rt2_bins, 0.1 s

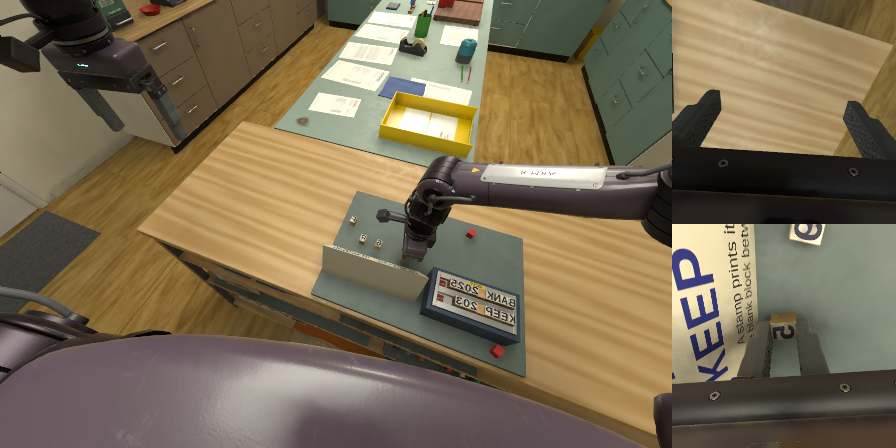R 470 -114 40, 0 0 -100, 100 -3 0, 21. L 433 399 396, 0 0 -100, 0 100 0, 110. Base. Camera 126 15 660, 54 10 -83, 19 -98 0

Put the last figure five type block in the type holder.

0 126 126 136 128 128 111 229 128 128 128 128 128 128 0 128 128 128
